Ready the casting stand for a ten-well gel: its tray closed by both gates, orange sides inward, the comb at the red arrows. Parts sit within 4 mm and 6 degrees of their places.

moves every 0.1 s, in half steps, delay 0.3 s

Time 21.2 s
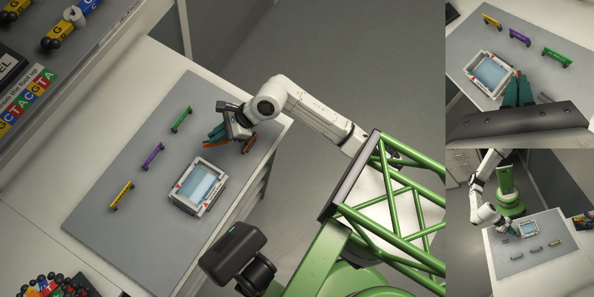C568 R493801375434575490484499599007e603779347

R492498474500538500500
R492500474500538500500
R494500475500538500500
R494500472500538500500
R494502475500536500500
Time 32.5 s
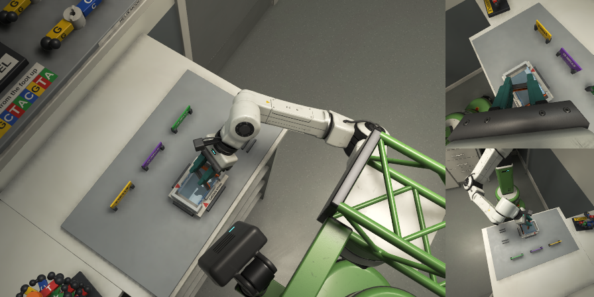C568 R482795344448576462441500581031e593771360

R475528470500472500500
R486534482499484502500
R495532491500494500500e491520488
R498520499500498500500
hold
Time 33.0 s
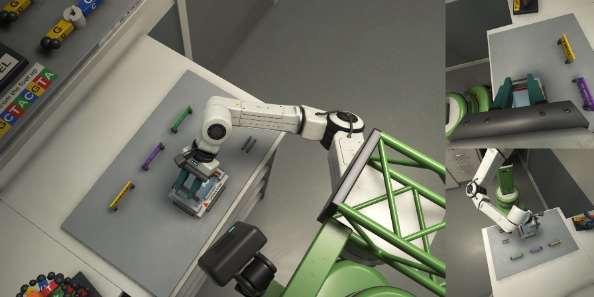C568 R474799334462576448419500559031e577769366

hold
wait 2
R501500498
R501504498
R500508497
R498508499
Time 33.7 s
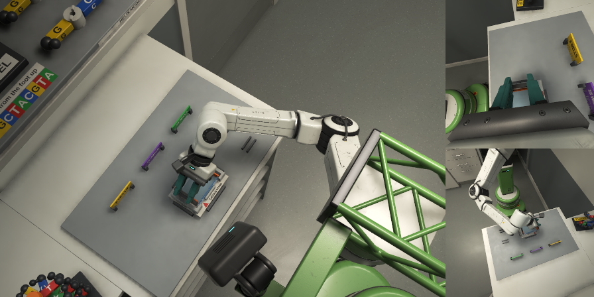C568 R473803333464576446417500556031e576772365

R500508500
R501510498
R501510498
R500510500
R500510500
